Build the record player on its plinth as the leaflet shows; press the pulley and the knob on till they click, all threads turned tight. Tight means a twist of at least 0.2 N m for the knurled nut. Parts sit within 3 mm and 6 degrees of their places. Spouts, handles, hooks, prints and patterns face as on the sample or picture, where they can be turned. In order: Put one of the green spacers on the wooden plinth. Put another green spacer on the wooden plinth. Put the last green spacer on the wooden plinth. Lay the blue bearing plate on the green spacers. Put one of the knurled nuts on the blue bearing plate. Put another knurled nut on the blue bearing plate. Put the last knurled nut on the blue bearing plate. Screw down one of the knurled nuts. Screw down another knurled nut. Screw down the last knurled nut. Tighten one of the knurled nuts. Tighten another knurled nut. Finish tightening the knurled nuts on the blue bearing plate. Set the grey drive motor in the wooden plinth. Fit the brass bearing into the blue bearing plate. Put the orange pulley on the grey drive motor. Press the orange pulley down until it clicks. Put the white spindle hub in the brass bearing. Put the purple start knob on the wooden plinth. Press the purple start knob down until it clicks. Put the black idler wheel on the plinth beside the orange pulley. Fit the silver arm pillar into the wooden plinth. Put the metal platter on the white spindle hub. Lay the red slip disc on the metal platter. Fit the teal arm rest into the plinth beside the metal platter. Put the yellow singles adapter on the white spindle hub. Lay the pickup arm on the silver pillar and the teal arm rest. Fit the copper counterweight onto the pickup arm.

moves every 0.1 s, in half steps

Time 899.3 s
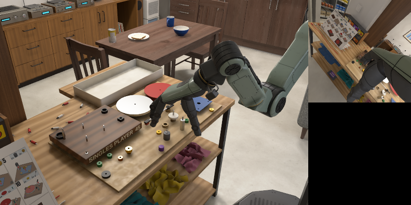C530 R519625435500600500407500537115t519487648i527625649m505626650r484626645e598622471

hold
R500500502
R500500504 B500500501
R500500502
R500500502 B500500503
R498500504 B500500504
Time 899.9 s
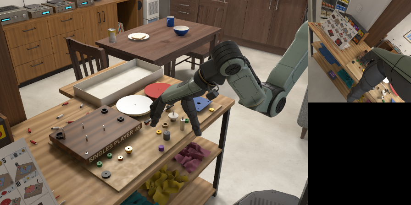C530 R519625434500600500407500536115t519487648i527625649m505626650r484626645e598622471

R498500504500502500500 B500500504
R498500506 B500500505
R495498510500502500500 B500500506
R495500512 B500500507
R493500512500502500500 B500500507
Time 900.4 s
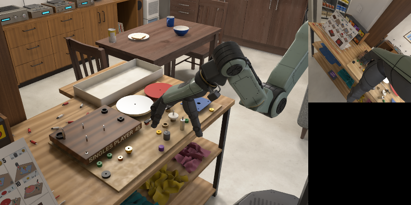C530 R520625433500600500407500536115t519487648i527625649m505626650r484626645e599622470

R493500516 B500500508
R491498517500504500500 B500500508
R491500517 B500500509
R491500519500504500500 B500500510
R491500519 B500500511
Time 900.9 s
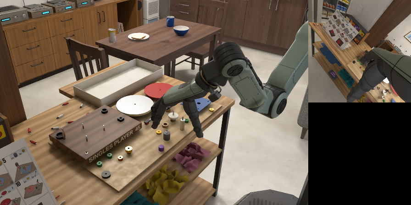C530 R520625432500600500407500536115t519487648i527625649m505626650r484626645e599623470

R490498521500504500500 B500500511
R488500523500504500500 B500500512
R486500525500504500500 B500500513
R486500527500504500500 B500500514
R486500529500506500500 B500500514
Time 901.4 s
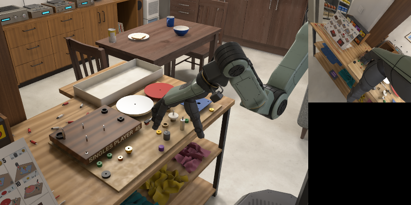C530 R521625431501600500406501535115t519487648i527625649m505626650r484626645e599623469

R484500531500506500500 B500500515
R484498531500506500500 B500500515
R484498533500506502500 B500500516
R481500535502506502500 B500500517
R481500535502506500500 B500500517
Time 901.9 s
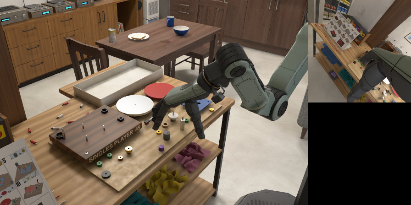C530 R521625431500600500406500534115t519487648i527625649m505626650r484626645e599624468

R481500535500506500500 B500500517
R481500537500508500500 B500500518
R479500541500508500500 B500500519
R479500539500506500500 B500500520
R479500541500508500500 B500500520
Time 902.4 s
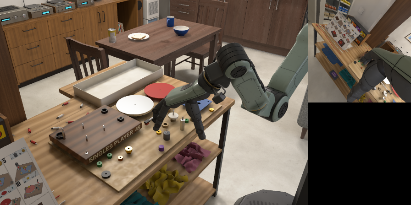C530 R522625430500600500406500534115t519487648i527625649m505626650r484626645e599624467

R479500543500508500500 B500500520
R477500544500508500500 B500500520
R477500546500508500500 B500500521
R477500546502508500500 B500500522
R477500544502508500500 B500500522
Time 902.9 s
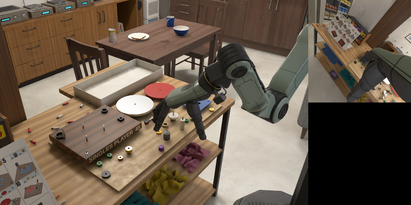C530 R522625429500600500406500534115t519487648i527625649m505626650r484626645e599625466

R475500546500508500500 B500500522
R475500548500510500500 B500500522
R474500550500510500500 B500500523
R474498550500508500500 B500500524
R475498548500508500500 B500500524
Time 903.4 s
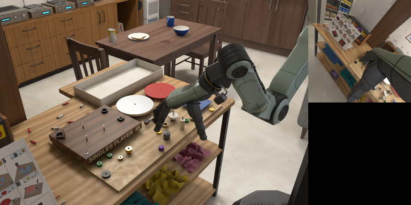C530 R522625429500600500406501533115t519487648i527625649m505626650r484626645e599626465

R472500550500510500500 B500500523
R472500552502510500500 B500500524
R470500554502510502500 B500500524
R472500552500510502500 B500500524
R472500552500510500500 B500500524
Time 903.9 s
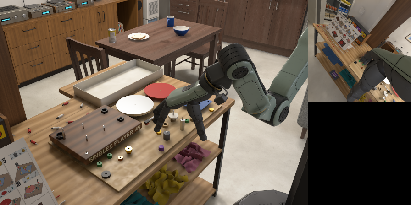C530 R522625429500600500406500534115t519487648i527625649m505626650r484626645e599626464

R472500552500510500500 B500500525
R472500552500510500500 B500500525
R472500554502510500500 B500500525
R470500556502510500500 B500500525
R470500554500510500500 B500500525
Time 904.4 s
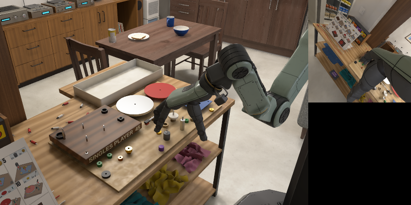C530 R522625428500600500406500533115t519487648i527625649m505626650r484626645e600627463

R470500554500510500500 B500500524
R470500556500510500500 B500500524
R470500556500510502500 B500500525
R472500554500510502500 B500500525
R474500552502510500500 B500500525
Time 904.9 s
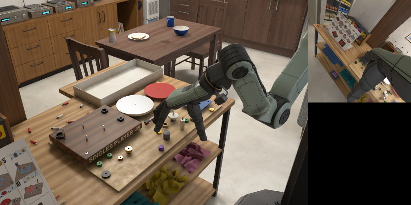C530 R522625428500600500406500534115t519487648i527625649m505626650r484626645e600628462

R472500554502510500500 B500500524
R470500554500510500500 B500500524
R470500554500510500500 B500500524
R472498554500510500500 B500500524
R472498552500508500500 B500500524
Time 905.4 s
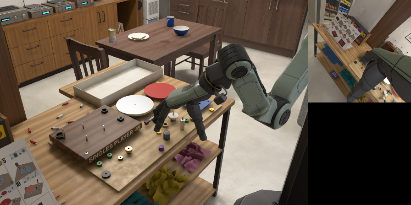C530 R522625429500600500406500534115t519487648i527625649m505626650r484626645e600628461

R472500550500508500500 B500500523
R472500552502510500500 B500500523
R474500552502510500500 B500500523
R474500550500510500500 B500500523
R474500550500510500500 B500500522
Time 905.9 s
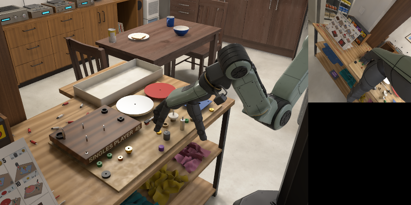C530 R522625429500600500406500534115t519487648i527625649m505626650r484626645e600628460

R474498550500508500500 B500500521
R475498548500508500500 B500500521
R475500548500510500500 B500500521
R475500546500510500500 B500500521
R475500544502508502500 B500500520
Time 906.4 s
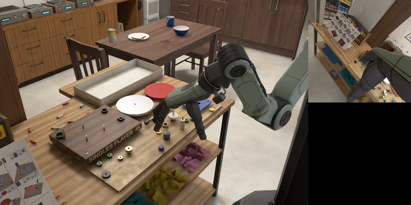C530 R522625429501600500406501534115t519487648i527625649m505626650r484626645e600628460

R475500544502508502500 B500500520
R477500544500508500500 B500500519
R479500545500508500500 B500500519
R479500543500508500500 B500500518
R479500541500508500500 B500500517
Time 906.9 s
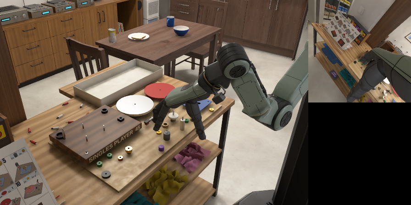C530 R522625430500600500406500534115t519487648i527625649m505626650r484626645e601628460

R477498540500508500500 B500500517
R479498539500506500500 B500500517
R481500537502506500500 B500500516
R481500537502506500500 B500500515
R481500535500506500500 B500500514
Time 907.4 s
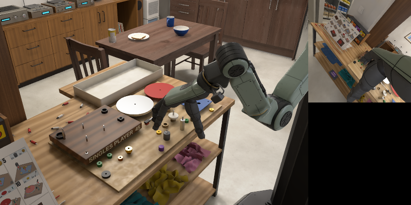C530 R521625431500600500406500535115t519487648i527625649m505626650r484626645e601628460

R484500533500506500500 B500500514
R484500533500506500500 B500500514
R484500531500506500500 B500500513
R484500529500506502500 B500500512
R486500529500506502500 B500500511
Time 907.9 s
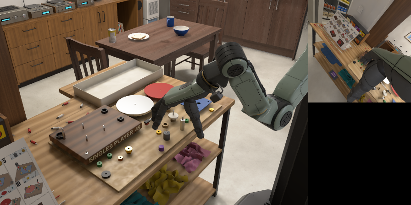C530 R521625431500600500406500535115t519487648i527625649m505626650r484626645e601628460

R486500527500504500500 B500500510
R486500525500504500500 B500500509
R488500523500504500500 B500500509
R490500521500504500500 B500500509
R491498517502504500500 B500500508
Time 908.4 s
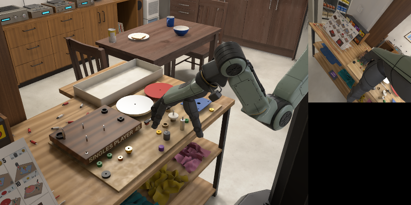C530 R520625433500600500407500536115t519487648i527625649m505626650r484626645e601628460

R491498517502504500500 B500500507
R491500517500504500500 B500500506
R491502515 B500500505
R493500514500502500500 B500500504
R495500514500502500500 B500500504
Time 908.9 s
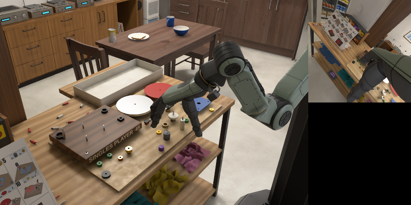C530 R520625434500600500407500536115t519487648i527625649m505626650r484626645e600628460

R495500510500502500500 B500500503
R496500506 B500500502
R496500506
R498500506500502500500 B500500501
R500500506
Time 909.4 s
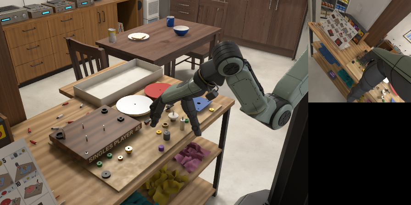C530 R519625434500600500407500537115t519487648i527625649m505626650r484626645e600628461

R500498504
R498500502
hold
hold
hold
B501500500
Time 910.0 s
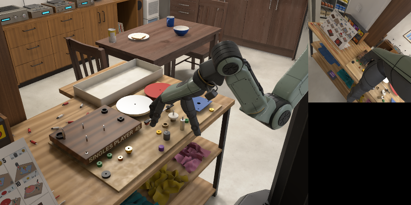C530 R519625435500600500407500537115t519487648i527625649m505626650r484626645e600627461

B507500500
B516500500
B526500500
B534500500
B541500500
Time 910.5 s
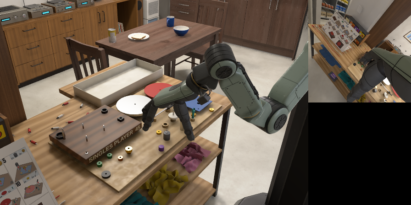C530 R512625427500600500407500537115t519487648i527625649m505626650r484626645e593628453

B547500500
B553500500
B557500500
B558500499
B559500499
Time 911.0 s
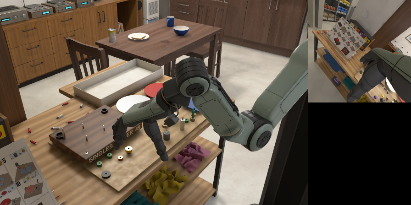C530 R492625405500600500407500537115t519487648i527625649m505626650r484626645e573628431

B558500500
B556500500
B552500500
B546500500
B540500500
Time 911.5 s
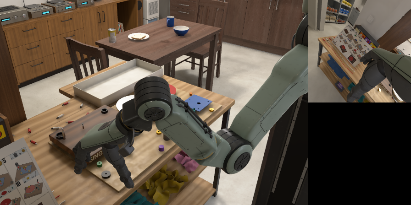C530 R472625382500600500407500537115t519487648i527625649m505626650r484626645e553627408

B532500500
B524500500
B515500500
hold
B501500497
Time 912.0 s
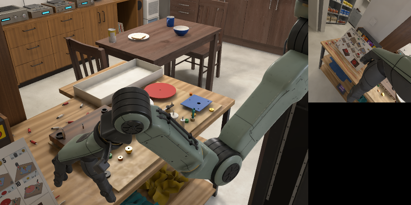C530 R464625373501600500407500537115t519487648i527625649m505626650r484626645e545627400

B501500491
B504500484
B506500478
B507500473
R498500502 B508500468
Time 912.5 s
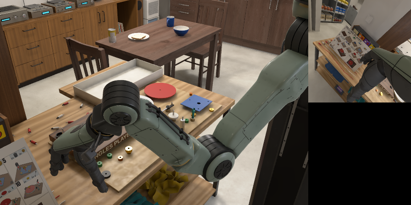C530 R457625383500600500410500543115t519487648i527625649m505626650r484626645e540628403

B510500462
B511499457
R498502500 B512499452
B513499449
B514499445
